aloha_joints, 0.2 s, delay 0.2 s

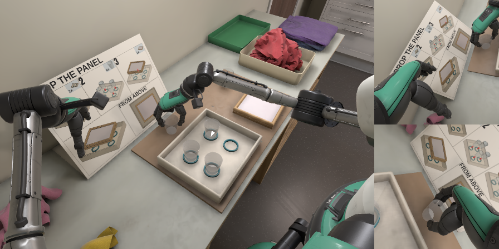R joints 68 13 -52 69 56 -68 -7, 626 19 54, -1 0 -100, 67 74 -1, 44, tips 15 17 124, 24 76 125, 6 76 125, -10 41 66, -22 39 59. L joints 99 60 -77 84 93 -67 -6, 607 297 214, 1 -1 -100, -88 48 -1, 96, tips 15 12 123, 21 -106 124, 4 -106 125, -13 -107 122, -28 -104 102. Torso joints 236. Camera 149 355 666, 52 -45 -73, -64 -77 2
[1.735, 1.053, -1.340, 1.460, 1.623, -1.176, -0.096, 1.00, 0.015, 0.012, 0.123, 0.021, -0.106, 0.124, 0.004, -0.106, 0.125, -0.013, -0.107, 0.122, -0.028, -0.104, 0.102, 1.192, 0.226, -0.911, 1.205, 0.972, -1.184, -0.116, 0.46, 0.015, 0.017, 0.124, 0.024, 0.076, 0.125, 0.006, 0.076, 0.125, -0.010, 0.041, 0.066, -0.022, 0.039, 0.059, 0.236]

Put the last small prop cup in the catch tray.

[1.735, 1.054, -1.340, 1.461, 1.623, -1.176, -0.096, 1.00, 0.015, 0.012, 0.123, 0.021, -0.106, 0.124, 0.004, -0.106, 0.125, -0.013, -0.107, 0.122, -0.028, -0.104, 0.102, 1.239, 0.234, -0.887, 1.246, 0.988, -1.257, -0.087, 0.27, 0.015, 0.028, 0.123, 0.024, 0.070, 0.125, 0.006, 0.070, 0.124, -0.010, 0.041, 0.061, -0.020, 0.040, 0.055, 0.236]
